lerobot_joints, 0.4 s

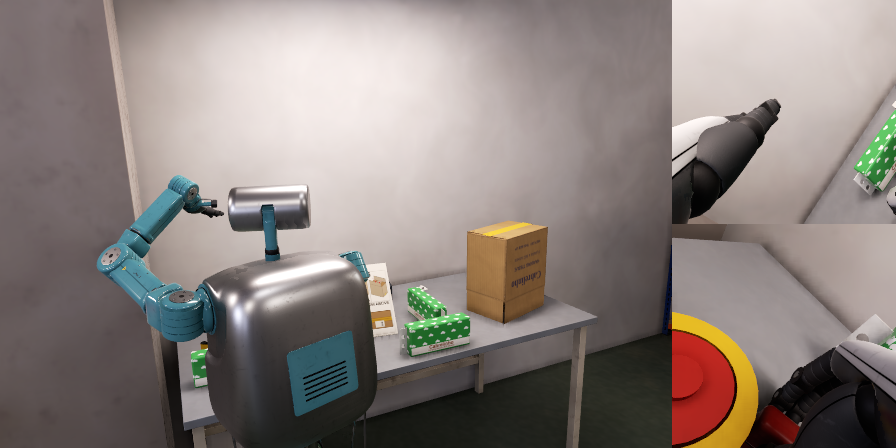R joints 68 23 -80 58 40 -46 56, 659 -172 791, 1 9 -100, 100 -8 0, 17, tips 15 30 124, 24 62 126, 6 62 125. L joints 108 17 -55 89 70 -89 34, 526 6 1282, 17 -12 -98, -80 56 -21, 31, tips 56 -104 74, 27 -145 95, 4 -154 102. Torso joints 305. Base. Camera -940 504 1607, 80 -56 -21, -58 -81 -5
{"right_j1.pos": 68.4, "right_j2.pos": 22.7, "right_j3.pos": -79.8, "right_j4.pos": 58.0, "right_j5.pos": 40.1, "right_j6.pos": -46.0, "right_j7.pos": 56.2, "right_grip.pos": 18, "right_thumb_x.pos": 15.1, "right_thumb_y.pos": 29.8, "right_thumb_z.pos": 124.3, "right_index_x.pos": 24.2, "right_index_y.pos": 61.8, "right_index_z.pos": 125.6, "right_middle_x.pos": 6.4, "right_middle_y.pos": 62.2, "right_middle_z.pos": 125.3, "left_j1.pos": 108.0, "left_j2.pos": 17.2, "left_j3.pos": -54.6, "left_j4.pos": 89.4, "left_j5.pos": 70.4, "left_j6.pos": -88.9, "left_j7.pos": 33.6, "left_grip.pos": 32, "left_thumb_x.pos": 55.6, "left_thumb_y.pos": -103.8, "left_thumb_z.pos": 74.1, "left_index_x.pos": 27.0, "left_index_y.pos": -145.2, "left_index_z.pos": 95.2, "left_middle_x.pos": 4.3, "left_middle_y.pos": -153.7, "left_middle_z.pos": 101.6, "t1.pos": 304.5, "forward.pos": 0.0, "left.pos": 0.0, "turn_left.pos": 0.0}

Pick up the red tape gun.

{"right_j1.pos": 69.3, "right_j2.pos": 22.3, "right_j3.pos": -80.3, "right_j4.pos": 59.1, "right_j5.pos": 38.7, "right_j6.pos": -48.8, "right_j7.pos": 57.0, "right_grip.pos": 1, "right_thumb_x.pos": 18.1, "right_thumb_y.pos": 56.2, "right_thumb_z.pos": 115.3, "right_index_x.pos": 22.1, "right_index_y.pos": 47.9, "right_index_z.pos": 120.7, "right_middle_x.pos": 5.3, "right_middle_y.pos": 51.2, "right_middle_z.pos": 120.3, "left_j1.pos": 108.0, "left_j2.pos": 17.3, "left_j3.pos": -54.5, "left_j4.pos": 89.5, "left_j5.pos": 70.4, "left_j6.pos": -88.9, "left_j7.pos": 33.6, "left_grip.pos": 32, "left_thumb_x.pos": 55.7, "left_thumb_y.pos": -103.7, "left_thumb_z.pos": 74.1, "left_index_x.pos": 26.9, "left_index_y.pos": -144.7, "left_index_z.pos": 95.9, "left_middle_x.pos": 4.3, "left_middle_y.pos": -153.7, "left_middle_z.pos": 101.6, "t1.pos": 304.5, "forward.pos": -0.1, "left.pos": -0.2, "turn_left.pos": 0.0}
